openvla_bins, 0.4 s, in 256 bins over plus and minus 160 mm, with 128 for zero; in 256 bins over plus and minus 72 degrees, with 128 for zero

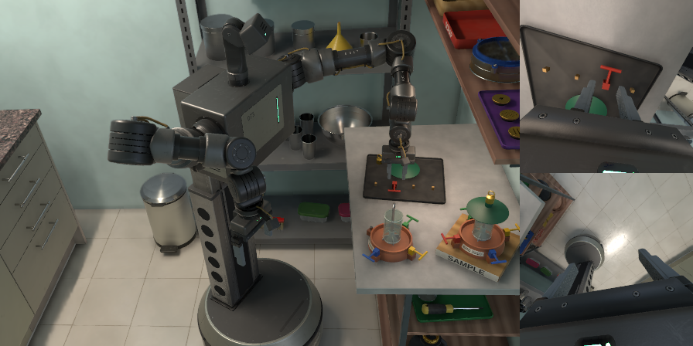R -13 188 1378, 9 78 62, -57 55 -61, 110. L 491 9 1920, 10 76 64, -98 -4 20, 39. Base. Camera 1321, -9 -78 -62

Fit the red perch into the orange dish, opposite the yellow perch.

128 128 128 128 128 128 255 126 125 143 128 131 130 91 128 128 128
